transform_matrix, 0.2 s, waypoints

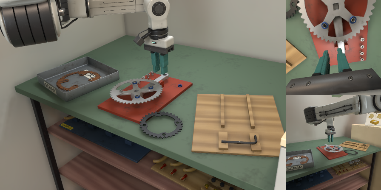R 779 150 93, -1 0 -100, -25 97 0, 24. Base. Camera 131 -680 575, 49 72 -48, 80 -60 -9
matrix: -0.968 -0.250 -0.006 0.779 -0.250 0.968 0.000 0.150 0.005 0.002 -1.000 0.093; gripper: 0.024
base: 0.000 0.000 0.000

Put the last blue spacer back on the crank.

matrix: -0.968 -0.249 0.000 0.822 -0.249 0.968 0.000 0.129 0.000 0.000 -1.000 0.090
